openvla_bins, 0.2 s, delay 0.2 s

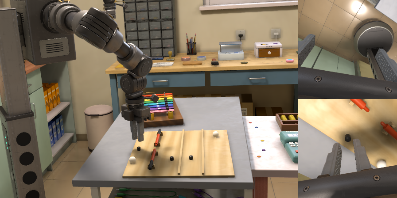R -41 141 1562, 7 96 26, 69 14 -71, 23. L -201 -371 2327, 7 96 27, 13 26 -96, 110. Base. Camera 1413, -7 -96 -27

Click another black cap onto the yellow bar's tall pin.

128 128 128 128 128 128 53 128 128 128 128 128 128 255 128 128 128
